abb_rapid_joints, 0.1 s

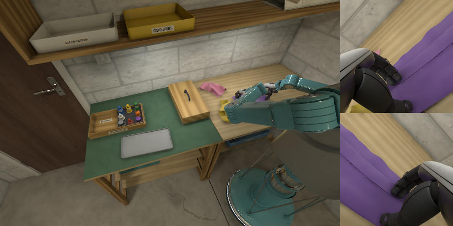R joints 31 28 -49 94 10 -67 50, 508 -163 817, 0 0 -100, 100 0 0, 40, tips 15 21 124, 21 74 125, 4 77 125. L joints 50 12 -75 81 11 -71 72, 511 22 817, 0 0 -100, -100 0 0, 41, tips 15 -21 124, 21 -76 125, 4 -77 125. Torso joints 361. Base. Camera -122 687 1609, 65 -14 -75, -28 -96 -6
T_ROB_R: MoveAbsJ [31.5,27.5,-48.5,94.5,10.2,-66.8,49.7], vmax, fine, tool0;
T_ROB_R: g_MoveTo 40.0;
T_ROB_R: Set_thumb [14.6,20.5,124.5];
T_ROB_R: Set_index [21.0,73.9,125.2];
T_ROB_R: Set_middle [4.5,77.2,124.6];
T_ROB_L: MoveAbsJ [49.9,12.4,-75.5,81.0,11.3,-70.9,71.9], vmax, fine, tool0;
T_ROB_L: g_MoveTo 40.7;
T_ROB_L: Set_thumb [14.7,-20.6,124.3];
T_ROB_L: Set_index [21.1,-75.7,125.4];
T_ROB_L: Set_middle [4.1,-76.8,125.1];
Set_torso [361.3];
Set_base [0.0,0.0,0.0];

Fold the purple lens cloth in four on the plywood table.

T_ROB_R: MoveAbsJ [31.9,27.3,-48.5,93.7,10.6,-66.5,49.4], vmax, fine, tool0;
T_ROB_R: g_MoveTo 49.1;
T_ROB_R: Set_thumb [14.6,16.3,124.5];
T_ROB_R: Set_index [21.0,78.9,125.2];
T_ROB_R: Set_middle [4.5,83.2,125.6];
T_ROB_L: MoveAbsJ [50.1,12.1,-75.3,80.0,11.6,-70.4,71.6], vmax, fine, tool0;
T_ROB_L: g_MoveTo 50.6;
T_ROB_L: Set_thumb [14.7,-16.2,124.3];
T_ROB_L: Set_index [21.1,-81.6,125.4];
T_ROB_L: Set_middle [4.1,-82.9,125.0];
Set_base [0.0,0.2,0.0];
